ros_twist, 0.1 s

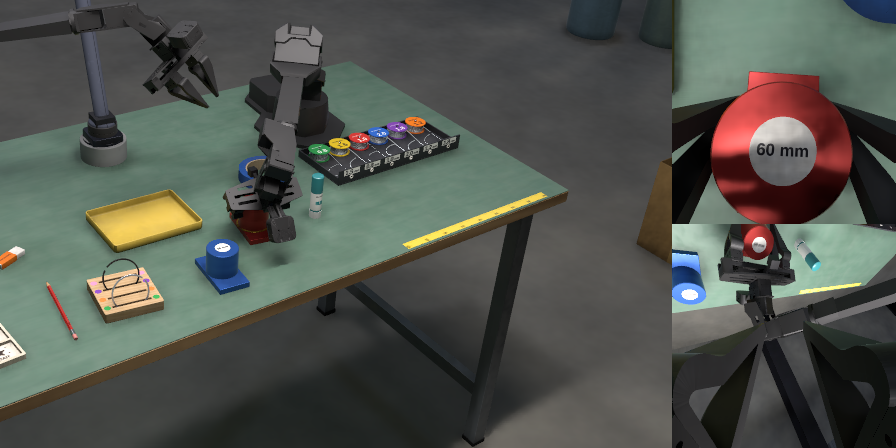R 346 77 282, 46 54 -70, -39 84 39, 30. L 381 156 26, -57 7 -82, 10 99 1, 66. Camera 1845 -703 1089, -68 50 -54, 55 83 8

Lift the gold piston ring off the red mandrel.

right_twist: {linear: {x: 0.000, y: 0.000, z: 0.000}, angular: {x: 0.00, y: 0.00, z: 0.00}}
right_gripper: {position: 0.030}
left_twist: {linear: {x: -0.002, y: -0.001, z: -0.003}, angular: {x: 0.00, y: 0.00, z: 0.00}}
left_gripper: {position: 0.066}
